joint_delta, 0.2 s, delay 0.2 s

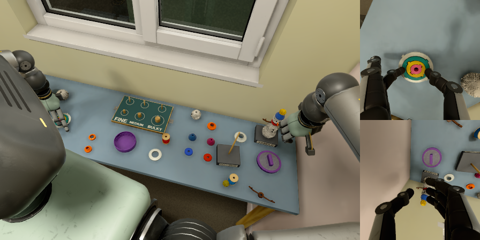R joints 124 64 -122 104 -75 -6 13, 578 -438 256, 35 -15 -93, -35 89 -28, 25, tips 0 -22 145, 23 20 147, 0 20 147, -23 20 147. L joints 97 82 -124 105 -64 -6 -22, 391 493 28, 1 0 -100, 69 72 0, 41, tips 0 19 145, 23 -86 142, 0 -40 146, -23 -87 141. Torso joints 698. Camera 50 -213 874, 54 20 -82, 40 -91 5

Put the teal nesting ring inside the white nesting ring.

R500500500500500500500501t500499500i500500500m500500500r500500500 L501500501501497500501513t500520500i500489492m500501500r500485489
